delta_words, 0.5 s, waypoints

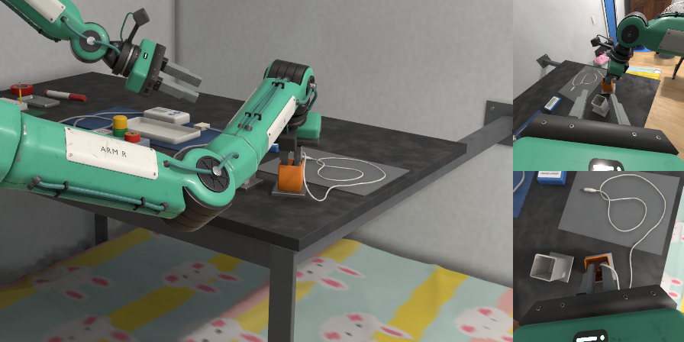R 80 509 1589, 7 88 47, 99 1 -17, 13. L -112 364 1591, 91 41 11, -7 40 -91, 40. Camera 570, 1 31 95, 100 -2 0

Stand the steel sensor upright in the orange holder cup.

R left 5 up 58 near 31 L right 0
